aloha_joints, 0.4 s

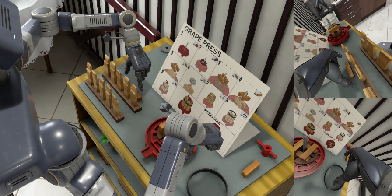R joints 66 62 -65 111 51 -89 27, 486 -285 176, 0 0 -100, 100 2 0, 67, tips 15 -9 124, 15 102 125, 6 44 74, -10 40 66, -21 39 60. L joints 38 78 -87 63 115 -80 -67, 516 146 95, -15 1 -99, 2 100 0, 66, tips 15 9 124, 15 -101 125, 6 -43 74, -10 -40 66, -21 -39 60. Torso joints 600. Base. Camera -27 -725 1143, 38 55 -75, 82 -57 0
[0.657, 1.360, -1.511, 1.105, 2.004, -1.400, -1.166, 0.69, 0.015, 0.009, 0.124, 0.015, -0.101, 0.125, 0.006, -0.043, 0.074, -0.010, -0.040, 0.066, -0.021, -0.039, 0.060, 1.153, 1.082, -1.129, 1.944, 0.891, -1.553, 0.467, 0.70, 0.015, -0.009, 0.124, 0.015, 0.102, 0.125, 0.006, 0.044, 0.074, -0.010, 0.040, 0.066, -0.021, 0.039, 0.060, 0.600, 0.000, 0.000, 0.000]

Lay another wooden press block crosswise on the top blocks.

[0.617, 1.300, -1.530, 1.053, 1.978, -1.370, -1.191, 0.69, 0.015, 0.009, 0.124, 0.015, -0.103, 0.125, 0.006, -0.043, 0.075, -0.010, -0.040, 0.066, -0.021, -0.039, 0.059, 1.238, 1.065, -1.132, 1.898, 0.924, -1.504, 0.353, 0.69, 0.015, -0.009, 0.124, 0.015, 0.102, 0.125, 0.006, 0.044, 0.074, -0.010, 0.040, 0.066, -0.021, 0.039, 0.059, 0.602, 0.000, 0.000, 0.000]
